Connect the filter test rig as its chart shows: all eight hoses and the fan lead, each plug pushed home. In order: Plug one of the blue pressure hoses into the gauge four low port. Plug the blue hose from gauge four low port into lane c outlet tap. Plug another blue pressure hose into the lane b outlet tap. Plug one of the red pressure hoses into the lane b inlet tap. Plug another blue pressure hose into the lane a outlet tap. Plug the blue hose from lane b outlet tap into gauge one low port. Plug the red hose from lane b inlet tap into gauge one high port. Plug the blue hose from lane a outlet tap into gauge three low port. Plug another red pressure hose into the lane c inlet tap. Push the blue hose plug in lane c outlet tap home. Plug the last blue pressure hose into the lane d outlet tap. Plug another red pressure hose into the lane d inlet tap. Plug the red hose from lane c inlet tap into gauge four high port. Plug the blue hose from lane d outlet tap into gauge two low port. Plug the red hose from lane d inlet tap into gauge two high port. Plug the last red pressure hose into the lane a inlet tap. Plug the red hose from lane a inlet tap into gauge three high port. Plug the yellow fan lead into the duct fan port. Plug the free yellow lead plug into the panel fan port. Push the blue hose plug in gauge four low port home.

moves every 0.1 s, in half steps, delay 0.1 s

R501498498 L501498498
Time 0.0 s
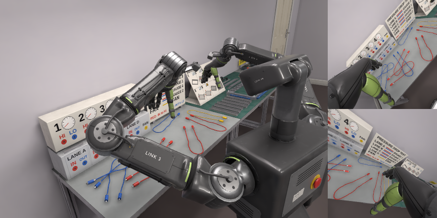C525 R554590521500600500448500585096t515488623i521606624m504606625r487607622l472604602e635569481 L491587438500600500552500415096t515512623i521394624m504394625r487393622l472396602e455569367

Lm500502500
Li498500500m500519499r500511501l500502501
Li496500500m500544485r500542494l502524507
Li495500500m502555462r502563467l506554496
Lm502541456r503551448l507561468
Li498500500m502517469r502523457l505538455
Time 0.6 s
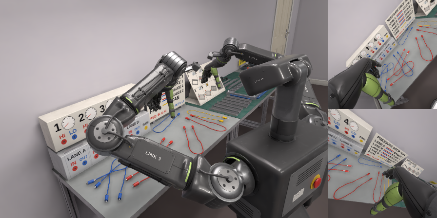C525 R554590521500600500448500585096t515488623i521606624m504606625r487607622l472604602e635569481 L491587438500600500552500415073t515512623i516395624m505452591r489457591l477451597e455569367

Ll501511465
Lm500501494l500500486
Lm500500496r500500498l501500497
Rm500498500 Lr500500498l501500498
Ri498500500m500481499r500489501l500498501 Lr500500498
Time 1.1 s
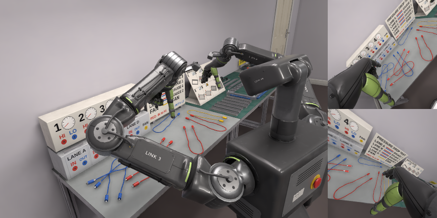C525 R554590521500600500448500585096t515488623i521606624m504606625r487607622l472604602e635569481 L491587438500600500552500415072t515512623i515395624m506456575r490461569l479462563e455569367

Ri496500500m500456485r500458494l502476507 Lr500500498l500500498
Ri495500500m502445462r502437467l506446496 Lr500500498
Rm502459456r503450448l507439468 Ll500500499
Ri498500500m502483469r502477457l505462455 Lr500499499l500499499
Rl501489465 Lr500499499
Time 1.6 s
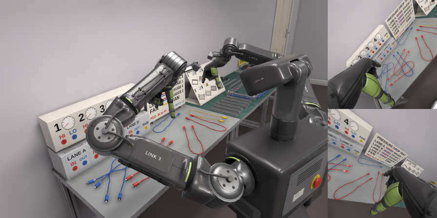C525 R554590521500600500448500585071t515488623i516604624m506544581r490540575l479538577e635569481 L491587438500600500552500415072t515512623i515395624m506456575r490460567l479461560e455569367

Rm500499494l500500486
Rm500500496r500500498l500501494
R499492497m500500497r500500498 L499492497
R499478497r500500498e498482499 L501478496e500482500
R502460497r500500498e500464500 L502462497e500464500
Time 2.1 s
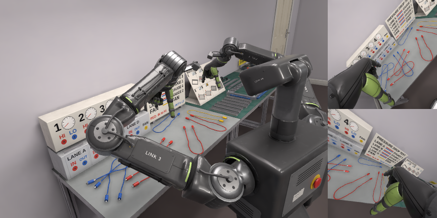C525 R554587521500600500448500585072t515488623i515605624m506544575r490539568l478539560e635568481 L491584437500600500552500415072t515512623i515395624m506456575r490460566l479461560e455568367

R502450497e500456500 L501452498e501454503
R501450498r500500498e497456501 L501450498e501456503
R501456498r500501499e497458501 L501456498e500458500
R501468498r500501499e502462501 L501468498e498464499
R501484498 Le497480498
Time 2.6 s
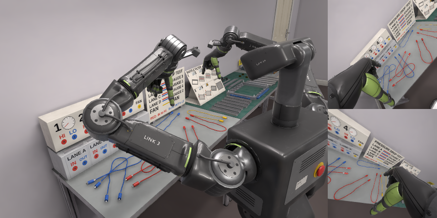C525 R554577521500600500448500585072t515488623i515605624m506544575r490540567l478539560e635556481 L491573438500600500552500415072t515512623i515395624m506456575r490460566l479461560e455556367

hold
hold
hold
hold
hold
R498500496499500502500
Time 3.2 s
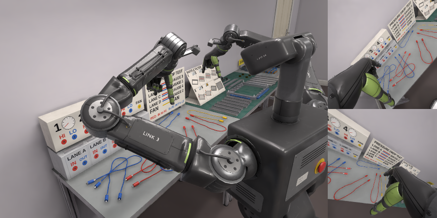C525 R554577521500600500448500585072t515488623i515605624m506544575r490540566l478539560e635555481 L491573438500600500552500415072t515512623i515395624m506456575r490460566l479461560e455555367

R490504490495500507500
R480512484489500512500
R470518477483500517500
R460524470476500525500
R451526461468502532500
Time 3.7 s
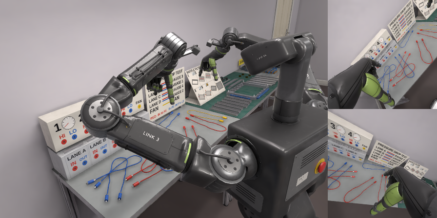C525 R546581515487598487448504585072t515488623i515605624m506544575r490540566l478539560e635559483 L491573438500600500552500415072t515512623i515395624m506456575r490460566l479461560e455555367

R445526452460504536500
R441522445453508540500
R438516438443510543500
R441506435432514545500e501544513
R444494437422518546500e505546511
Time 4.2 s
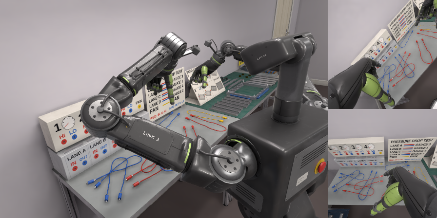C525 R529585499451570447449526582072t515488623i515606624m506544575r490540566l478539560e635570487 L491573438500600500552500415072t515512623i515395624m506456575r490460566l479461560e455555367

R449484443410520545500
R459474454399524544500
R469464471388528542500
R481460492379530538500
R494464515371530535500
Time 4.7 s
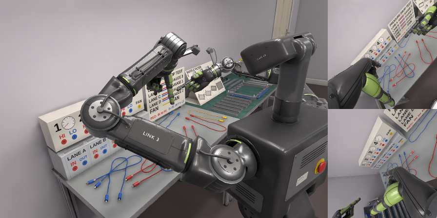C525 R517575489424481438446572544072t515488623i515606624m506544575r490540566l478539560e638586488 L491573438500600500552500415072t515512623i515395624m506456575r490460566l479461560e455555367

R508476542363530532500
R519496567356530529500e522580489
R529522584350530527500
R541550592346530525500
R548576589346528525500
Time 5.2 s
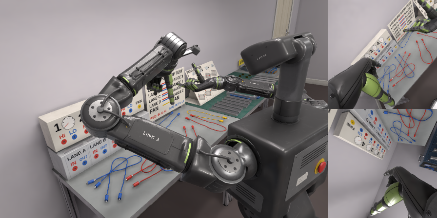C525 R523575511431436533428557460072t515488623i515606624m506544575r490540566l478539560e645604485 L491573438500600500552500415072t515512623i515394624m506456575r490460566l479461560e455555367

R553596578351528525500
R553604561358528526500e524550475
R552600541366528529500e522536479
R547592523373528531500e518530481
R541582507382528533500e511524484
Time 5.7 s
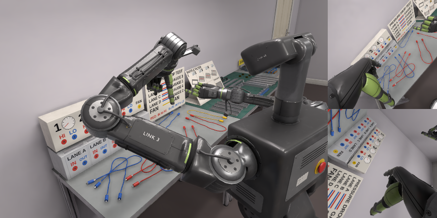C525 R537606529456516589412471462072t515488623i515606624m506544575r490540566l478539560e652616479 L491573438500600500552500415072t515512623i515395624m506456575r490460566l479461560e455555367

R536570493391530531500e509518487
R531558483398530531500e507516490 L499498497
R528548478403530530500e506514492
R524540473411530530500e505510493
R520532468417532528500e505510493
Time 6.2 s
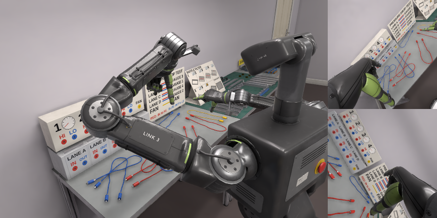C525 R546624523463577552426442533072t515488623i515606624m506544575r490540566l478539560e654620476 L491573438500600500552500415072t515512623i515395624m506456575r490460566l479461560e455555367

R521526466424532525500e502508494
R518522467431530523500e501506496
R517518465436530519500
R516514467441528515500
R514512469446526514500
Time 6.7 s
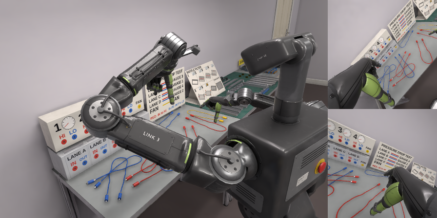C525 R551631513455589508453468582072t515488623i515606624m506544575r490540566l478539560e655622474 L491573438500600500552500415072t515512623i515395624m506456575r490460566l479461560e455555367

R513510470453526511500
R512508472458522508500
R513506475465520505500
R510506478472518505500
R508504481478514504500
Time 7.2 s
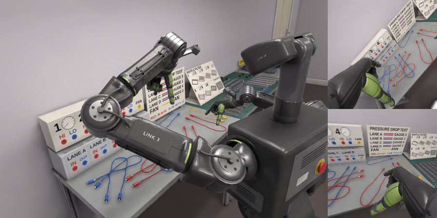C525 R554634505447584487474499597072t515488623i515606624m506544575r490540566l478539560e656623473 L491573438500600500552500415072t515512623i515395624m506456575r490460566l479461560e455555367

R507502486482510502500
R505500489487506501500
R502498494493504500500
hold
hold
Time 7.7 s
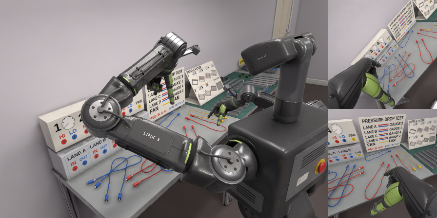C525 R555634503445582481480509598072t515488623i515606624m506544575r490540566l478539560e655624473 L491573438500600500552500415072t515512623i515395624m506456575r490460566l479461560e455555367

R501498498
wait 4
R501496496
hold
hold
hold
B502500501
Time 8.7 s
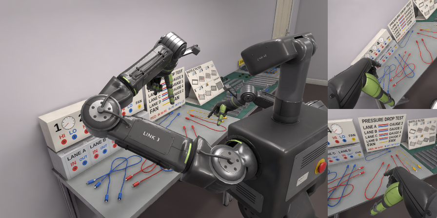C525 R555634503445582481480509598072t515488623i515606624m506544575r490540566l478539560e656624473 L491573438500600500552500415072t515512623i515395624m506456575r490460566l479461560e455555367

B509501506
B519503512
B530505519
B538507524
B545508528
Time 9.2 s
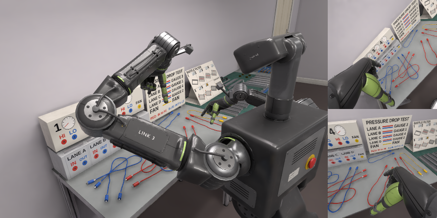C525 R541634510446582478475509596072t515488623i515606624m506544575r490540566l478539560e642624487 L481573442500600500557500418072t515512623i515395624m506456575r490460566l479461560e447555370

B550508531
B554509534
B555510535
B554510534
B552509532
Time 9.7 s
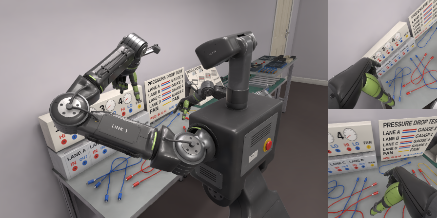C525 R503635527450582472463509592072t515488623i515606624m506544575r490540566l478539560e607624515 L452573451500600499567499425072t515512623i515395624m506456575r490460566l479461560e429555375

B547508530
B541507526
B533505521
B525504515
B515502509
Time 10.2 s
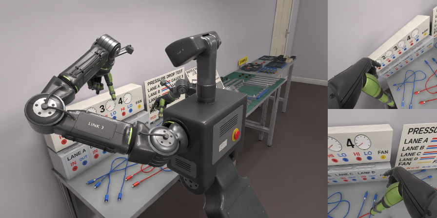C525 R475634535453582467454509589072t515488623i515606624m506544575r490540566l478539560e581623533 L431573455501600500573499432072t515512623i515394624m506456575r490460566l479461560e415555377

hold
hold
B500500500
E497511
E491533
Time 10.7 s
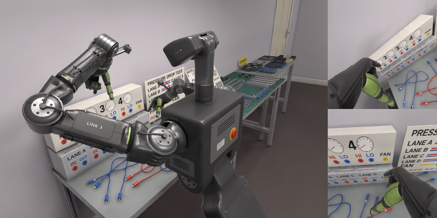C525 R474634535453582467454509588072t515488623i515606624m506544575r490540566l478539560e578623534 L431572454500600500573500432072t515512623i515394624m506456575r490460566l479461560e414555377

E485554
E484558
E488542
hold
hold
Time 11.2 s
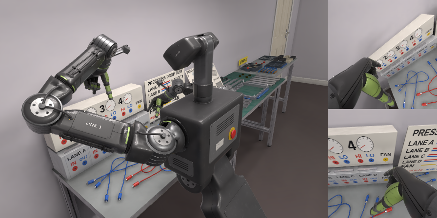C525 R473634535453582467454509588072t515488623i515606624m506544575r490540566l478539560e578624534 L430573455500600500573500432072t515512623i515394624m506456575r490460566l479461560e414555377

hold
hold
hold
hold
R484502477t500505501i500495501 Lt500495501i500505501
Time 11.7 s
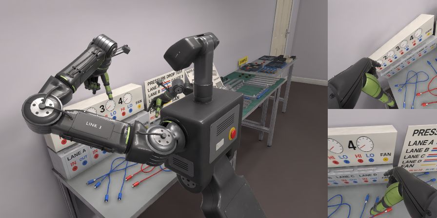C525 R473634535453582467454509588072t515488623i515606624m506544575r490540566l478539560e578624534 L430573455500600500573500432072t515512623i515394624m506456575r490460566l479461560e414555377

R463510452t500512501i500489501 Lt500488501i500511501
R443516428t500513501i500486501 Lt500487501i500514501
R429520410501500499500t500511498i500486494 Lt500489498i500513494
R422524403501498499500t500510492i500487486 Lt500490492i500513486
R422524400504496499500t500513484i500488483 Lt500487484i500512483
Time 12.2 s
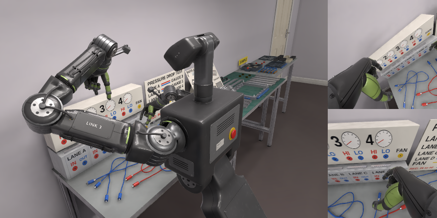C525 R457640516453582467453509588043t515505622i516584619m506544575r490540566l478539560e556634531 L430573455500600500573500432044t515495622i516416619m506456575r490460566l479461560e414555377

R423524402506496497500t501511485i501490489 Lt501489485i501510489
R425524403t501511490i501490496e394520460 Lt501488490i501510496
R426526405504498499500t501511496i501490499 Lt501489496i501510499
R425528406506496497500t501509499i502488500 Lt501491499i502512500
R425530406506496497500t501509500i501495500 Lt501491500i501505500
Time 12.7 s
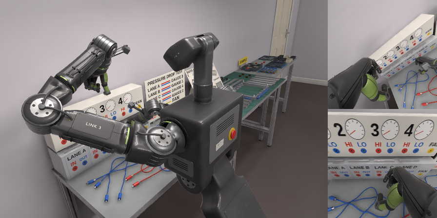C525 R436648490457585469451506587017t517523607i517567608m506544575r490540566l478539560e528640518 L430573455500600500573500432017t517476607i517433608m506456575r490460566l479461560e414555377

R426530405506496497500t501506500i501495500e415502437 Lt501494500i501505500
R428532406506496497500t500505500i500497500e423498436 Lt500495500i500504500
R427536409506496500500t499499499i500496499l501500499e428492433 Lt499502499i500504499m500500499
R429544408506494500500t500505496i502489495m500500497r500500497l501500498e428470447 Lt500495496i502512495m500500497r500500497l500500498
R432548410506494497500t500502500i500499500m500500499r500500499l501500500e425446458 Lt500498500i500501500m500501500r500500499l501500500
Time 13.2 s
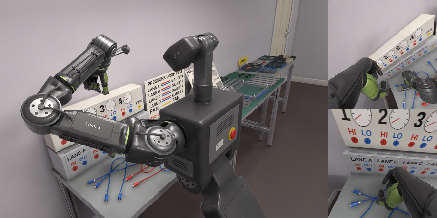C525 R416658464460587473447502585007t517530606i519559607m506544574r490540566l479539559e506637501 L429573455500600500573500432007t517470606i518441607m506456573r490460566l478461559e414555377

R441556423506496497500t500503500m500500501e430444459 Lm500500501r500500501
R452560441504496499500r500500501l500500501e448462453 Lt500499501r500500501l500500501
R471554464m500500501e474490461 Lt500499500
R488540484500500500500 Li500499500
R500522497500500500500
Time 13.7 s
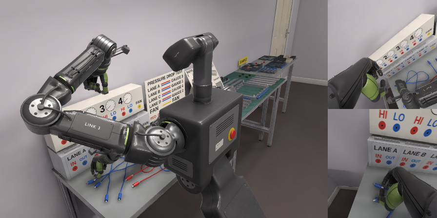C525 R404673450462589475445500583004t517533606i518561608m506544575r490540566l479539560e495630490 L429573454500600500573500432004t517467606i518439608m506456574r490460566l478461560e414555377

R503506500t501500501
hold
hold
hold
hold
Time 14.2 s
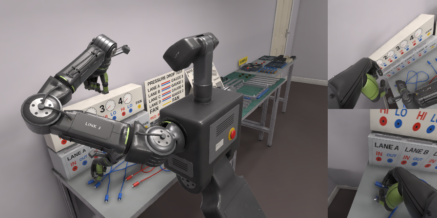C525 R404674450462589475445500583004t518533607i518561608m506544575r490540566l479539560e495631490 L429573455500600500573500432004t517467606i518439608m506456574r490460566l478461560e414555377

hold
R504498502 L507496502
hold
R504498502 L506496500
hold
hold
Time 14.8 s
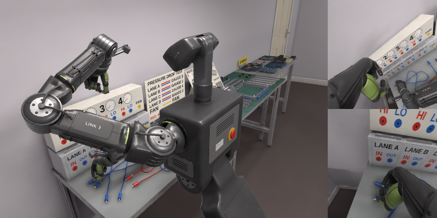C525 R404674450462589475445500583004t518533607i518561608m506544575r490540566l479539560e496631490 L430573455500600500573500432004t517467606i518439608m506456574r490460566l478461560e414555378

R494504500500502500500t499495500i499505500
R483512500500504500500
R479516498500504500500
R482516501500504500500t500499500
R487516504
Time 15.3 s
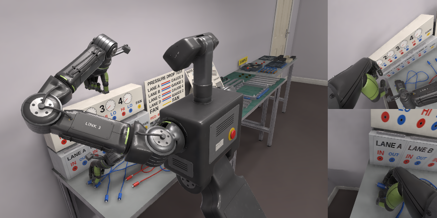C525 R400678450462589476447500585011t517528607i517566608m506544575r490540566l479539560e494631485 L430573455500600500573500432004t517467606i518439608m506456574r490460566l478461560e414555378

R494516508
R500514508
R501510507
R501508504
hold
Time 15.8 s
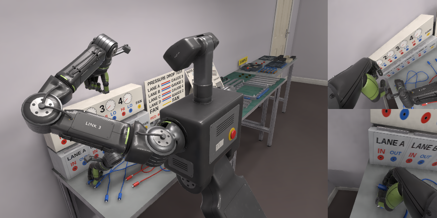C525 R398681451461589476447500585011t519528607i517566608m506544575r490540566l479539560e494631484 L430573455500600500573500432004t517467606i518439608m506456574r490460566l478461560e414555378

hold
Rt498505500i501495500
hold
Ri501495500
Ri500495500
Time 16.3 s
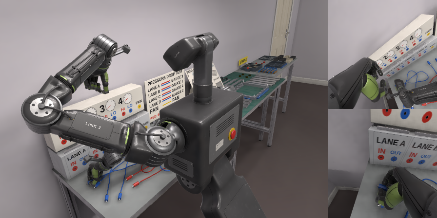C525 R398681451462589475447501585004t520533606i518561608m506544574r490540566l479539560e494631484 L430573455500600500573500432004t517467606i518439608m506456574r490460566l478461560e414555378

Rt497501500i500495500
Rt497501500i500495500
Rt499502498i501496497m500500499l500500499
Rt501507496i502493495m500500497r500500497l500500497
Rt501511494i502490493l501500497
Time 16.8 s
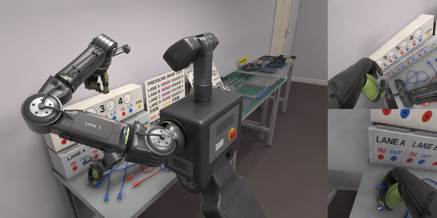C525 R398682451462589476447500585003t518533606i519558608m506544573r490540565l478539559e494632484 L430573455500600500573500432004t517467606i518439608m506456574r490460566l478461560e414555378

Rt501507496i501493496m500500497r500500497
Rt500504498i500496498m500500497r500500497l501501497
R503492500m500500497
R503486503500502500500m500500497r500500497
R500484508500508500500m500500497r500501497l500500498
